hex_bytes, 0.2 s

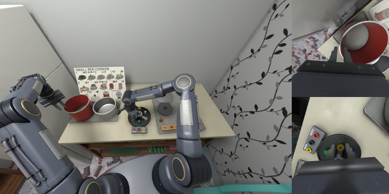R -102 651 388, 0 100 0, -66 0 75, 33. L -574 540 398, 0 100 -1, 67 0 74, 18. Base. Head -14 47. Camera 1505, 0 74 68, 100 0 0

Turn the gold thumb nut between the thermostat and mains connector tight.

7FD7F98048047FD2B6B45800800800800800800D52800800800800800
